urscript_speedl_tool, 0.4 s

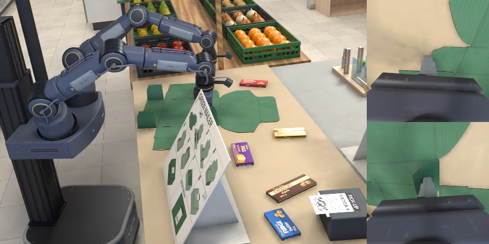R 24 811 1587, 2 97 23, -9 23 -97, 0. L 51 847 1899, 0 100 0, -8 0 -100, 0. Base. Camera 859, -4 47 88, 100 9 0

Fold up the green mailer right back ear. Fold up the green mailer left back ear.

speedl(in_tool([-0.002, -0.021, 0.070, -0.21, 0.00, 0.00]), a=5) # right
rq_move(254) # right
speedl(in_tool([0.000, 0.000, 0.000, 0.00, 0.00, 0.00]), a=5) # left
rq_move(255) # left
set_base([0.000, 0.000, -0.002])
